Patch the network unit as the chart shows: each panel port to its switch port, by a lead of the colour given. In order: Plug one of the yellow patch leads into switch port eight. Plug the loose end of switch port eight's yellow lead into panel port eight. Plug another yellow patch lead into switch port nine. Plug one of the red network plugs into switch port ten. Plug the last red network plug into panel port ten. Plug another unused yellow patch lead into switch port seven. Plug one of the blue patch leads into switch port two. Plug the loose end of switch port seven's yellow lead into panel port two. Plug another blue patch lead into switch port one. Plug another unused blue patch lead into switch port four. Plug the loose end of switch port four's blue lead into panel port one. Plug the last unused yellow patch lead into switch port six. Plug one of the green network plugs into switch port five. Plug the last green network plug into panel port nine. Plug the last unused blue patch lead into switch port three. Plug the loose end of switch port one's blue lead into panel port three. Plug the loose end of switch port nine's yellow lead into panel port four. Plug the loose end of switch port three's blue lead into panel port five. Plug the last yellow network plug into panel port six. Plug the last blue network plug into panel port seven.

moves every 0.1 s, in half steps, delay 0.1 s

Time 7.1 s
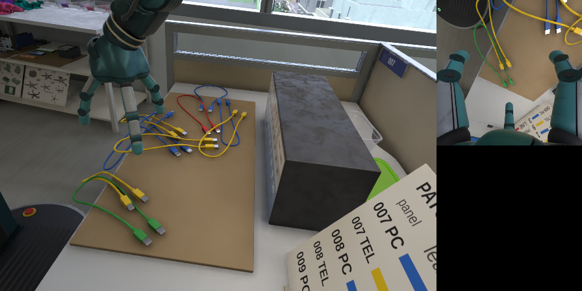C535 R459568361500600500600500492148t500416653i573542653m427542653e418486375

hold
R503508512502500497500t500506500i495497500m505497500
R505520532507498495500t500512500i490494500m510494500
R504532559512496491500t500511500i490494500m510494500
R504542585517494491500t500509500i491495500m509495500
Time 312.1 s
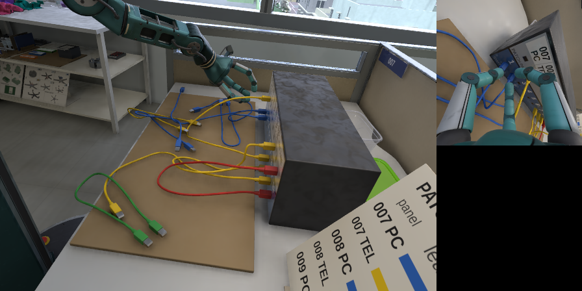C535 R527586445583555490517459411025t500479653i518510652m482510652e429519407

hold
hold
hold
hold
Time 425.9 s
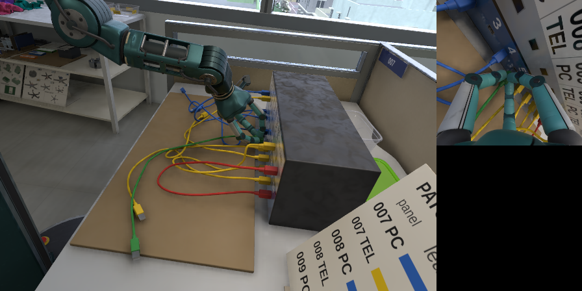C535 R531597403567573492527466410006t500486651i503502649m486508651e434531393

Rt499511495m512488492
Rt499511494m512488492
Rt499511494m512488492
Rm512488492
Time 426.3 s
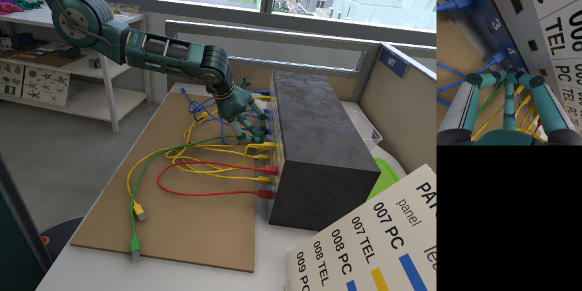C535 R531597403567573492527466410005t500486651i503502649m486508651e434531393

Rt499510495i496497497m512488492
R503502500t499510495m512488492
R494502501t499510495i496497498m512488492
R489500501t499511495i497497498m512488492
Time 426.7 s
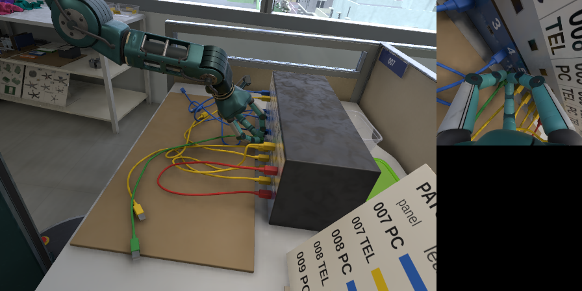C535 R531597403568573492527466410005t500486651i503502648m486508651e434531393

R488500503t499508496i501500500m509489494
R490500503t499508496i502501501m508490495
Rt499508496m508490495
Rt499508496m508490495
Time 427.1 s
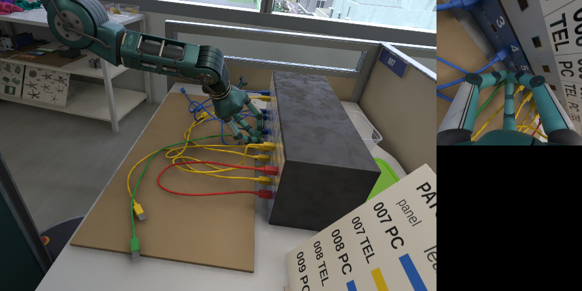C535 R529597403568573492527466410006t500486651i504502649m486508651e431532393

Rt499507497i501500501m507491495
Rt500504498i500500499m505495497
Rm505495497
Rm505495497
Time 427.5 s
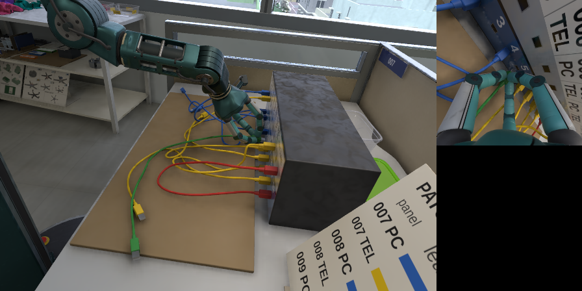C535 R529597403568573492527466410007t500486651i504502649m486508651e431532393

R498500499499500494500m505495497
R500502500499500489500i500500501m505495497
R500502500498502486500m505495497
R500502500497502485500m505495497
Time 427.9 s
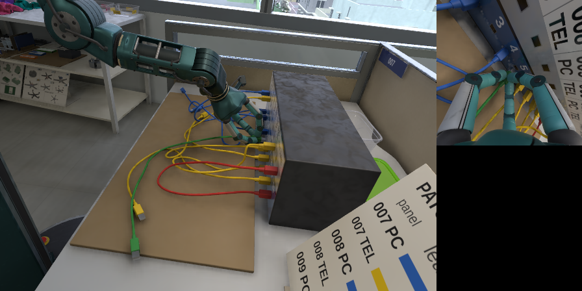C535 R529597403571569492525464410007t500485651i504502649m486508651e430532393

R501500498497502488500m505495497
R504500498m505495497
R510500497m505495497
R512500497m505495497
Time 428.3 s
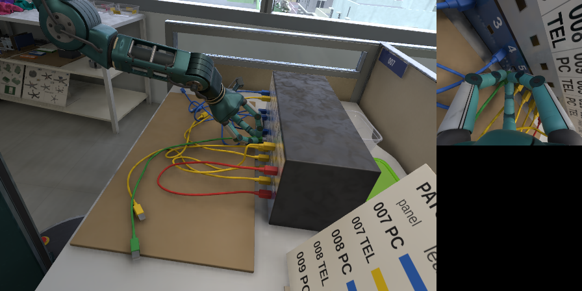C535 R530597403576564490521461410007t500485651i504502649m486508651e427533394

R511500499m505495497
R511498499i501501501m505494497
Rt500506497i500500499m506493496
Rt500507497i498499498m508492495
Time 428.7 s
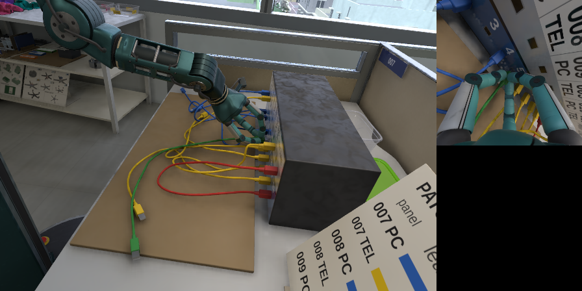C535 R532597403576565490521461410007t500486651i504502650m486508651e429532394

Rt500508496i494497496m509491494
Rt500509496m510490494
Rt499511495i493496496m512489493
R506500499m511489493
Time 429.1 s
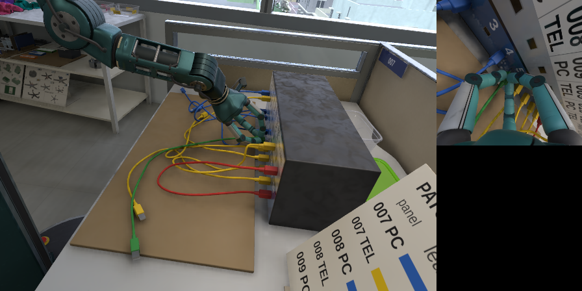C535 R532597403576565490521461410006t500486651i503502648m486508651e429532393

Rm512489492
Rm512489492
Rm512489492
Rm511489493
Rt499512494i492495495m513488491
Rt499512494m514487491
R508502499m514487491
R511502499m514487491
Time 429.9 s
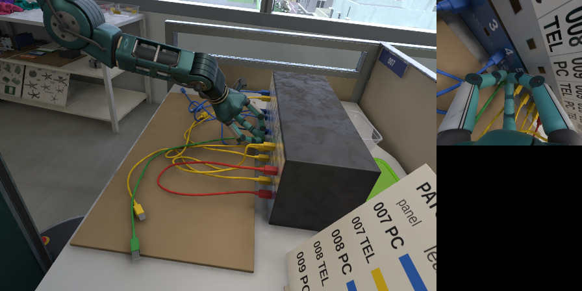C535 R532597403576564490521461410005t500486651i503502648m486508651e429532394

Rm514487491
Rt499513494m514487491
Rt499513494m513487491
Rm514487491
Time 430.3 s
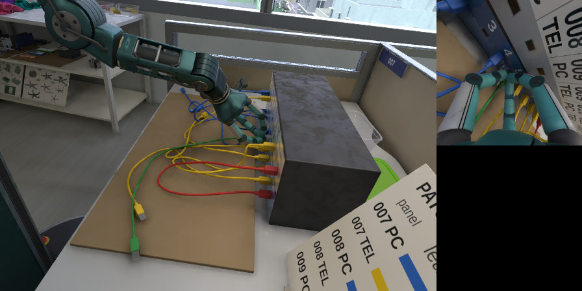C535 R533597402576564490521461410005t500486651i503502648m486508651e430532394

Rm514487491
Rm514487491
Rm514487491
Rm514487491
Rt499510495i494496496m511490493
R503502500t500504498i498498498m504496497
R498502499t500499500i501500500m499500500
R493504499500498497500t500499500i501501500
